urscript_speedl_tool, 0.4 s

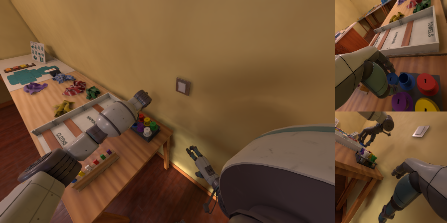R 151 670 262, -21 82 54, -30 -58 76, 119, tips 21 -14 152, 30 130 154, 6 130 154. L -258 613 528, -1 100 2, 100 1 -3, 36, tips 21 -28 153, 34 -84 155, 8 -86 154. Camera 743, 0 70 71, 100 0 0

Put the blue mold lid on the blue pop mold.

speedl(in_tool([0.000, 0.000, 0.000, 0.00, 0.00, 0.00]), a=5) # right
rq_move(0) # right
set_thumb([0.000, 0.000, 0.000]) # right
set_index([0.000, 0.000, 0.000]) # right
set_middle([0.000, 0.000, 0.000]) # right
speedl(in_tool([0.041, 0.007, 0.038, 0.02, 0.69, 0.01]), a=5) # left
rq_move(209) # left
set_thumb([0.000, 0.000, 0.000]) # left
set_index([0.000, 0.000, 0.000]) # left
set_middle([0.000, 0.000, 0.000]) # left
